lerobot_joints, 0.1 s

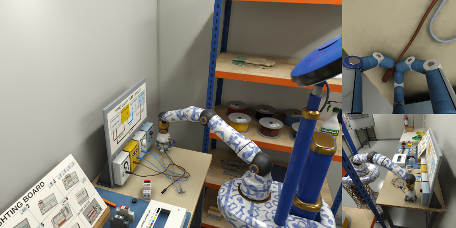R joints 26 63 8 53 -8 64 -60, 640 -237 -1, 1 0 -100, 75 66 1, 6, tips 0 -17 132, 1 1 132, -12 7 132. Torso joints 522. Base. Camera 119 1094 1013, 30 -84 -46, -94 -34 1
{"j1.pos": 25.9, "j2.pos": 62.8, "j3.pos": 8.3, "j4.pos": 52.5, "j5.pos": -8.2, "j6.pos": 64.4, "j7.pos": -60.1, "grip.pos": 4, "thumb_x.pos": 0.0, "thumb_y.pos": -17.1, "thumb_z.pos": 132.1, "index_x.pos": 1.5, "index_y.pos": 1.3, "index_z.pos": 132.3, "middle_x.pos": -11.8, "middle_y.pos": 6.7, "middle_z.pos": 132.3, "t1.pos": 522.0, "forward.pos": 0.0, "left.pos": 0.0, "turn_left.pos": 0.0}

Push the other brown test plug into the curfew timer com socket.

{"j1.pos": 25.9, "j2.pos": 62.9, "j3.pos": 8.3, "j4.pos": 52.5, "j5.pos": -8.2, "j6.pos": 64.4, "j7.pos": -60.1, "grip.pos": 0, "thumb_x.pos": 0.0, "thumb_y.pos": 1.9, "thumb_z.pos": 120.1, "index_x.pos": -17.6, "index_y.pos": -9.7, "index_z.pos": 110.3, "middle_x.pos": 10.2, "middle_y.pos": -6.3, "middle_z.pos": 112.3, "t1.pos": 521.9, "forward.pos": 0.0, "left.pos": 0.0, "turn_left.pos": 0.0}
